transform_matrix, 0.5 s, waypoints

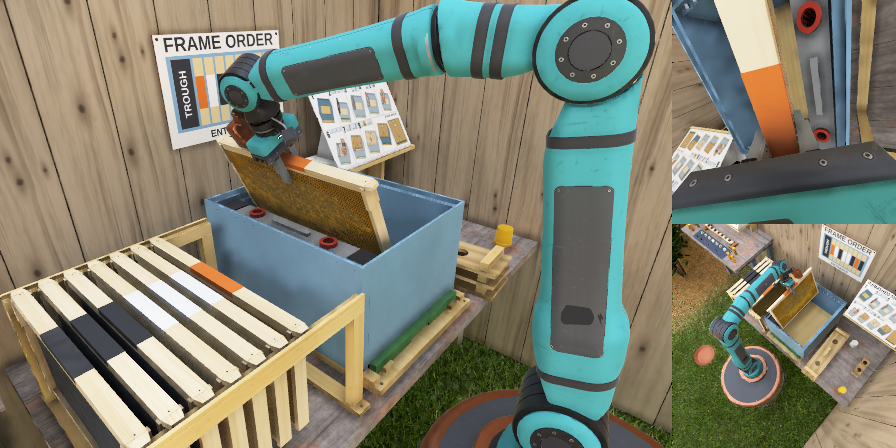R 676 -53 405, -6 -44 -90, 13 89 -44, 27. Base. Camera 95 644 716, 50 -75 -44, -83 -55 -1
matrix: -0.990 0.127 -0.057 0.676 0.140 0.889 -0.436 -0.053 -0.005 -0.440 -0.898 0.405; gripper: 0.027
base: 0.000 0.000 0.000

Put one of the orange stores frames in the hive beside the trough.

matrix: -0.990 0.126 -0.061 0.668 0.140 0.881 -0.453 -0.109 -0.003 -0.457 -0.890 0.301; gripper: 0.016
base: 0.000 0.000 -0.001
